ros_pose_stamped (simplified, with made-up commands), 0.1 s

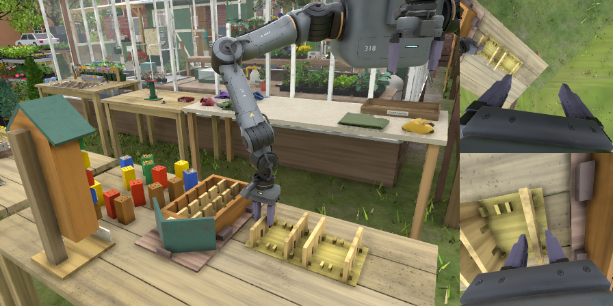R 338 -441 62, 0 0 -100, -50 -86 0, 36. L 318 -40 527, 0 0 -100, 0 100 0, 94. Base. Camera 1220 -489 657, -92 -5 -38, -4 100 -5
right_pose: {position: {x: 0.3385, y: -0.4410, z: 0.0623}, orientation: {x: -0.965, y: 0.261, z: -0.002, w: 0.000}}
right_gripper: {position: 0.0365}
left_pose: {position: {x: 0.3180, y: -0.0399, z: 0.5270}, orientation: {x: 0.000, y: -1.000, z: 0.000, w: 0.000}}
left_gripper: {position: 0.0940}
base: {forward: 0.0000, left: 0.0000, turn_left: 0.000}

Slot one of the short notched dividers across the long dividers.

right_pose: {position: {x: 0.3384, y: -0.4408, z: 0.0625}, orientation: {x: -0.966, y: 0.260, z: -0.002, w: 0.000}}
right_gripper: {position: 0.0005}
